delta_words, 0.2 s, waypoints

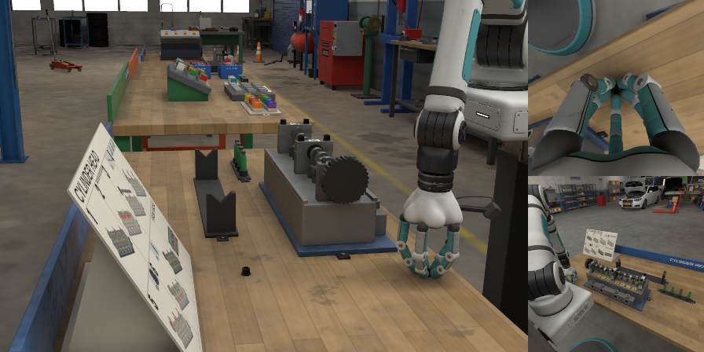R 299 450 1042, 0 100 0, -94 0 -35, 17, tips 0 -15 147, 16 -5 147, 10 14 147, -10 14 147, -16 -5 147. Base. Camera 466, 0 26 96, 100 -1 0

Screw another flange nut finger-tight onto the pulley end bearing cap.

R right 0 tipaway 0 close 17t500505500i495502500m497496500r503496500l505502500 B500500500
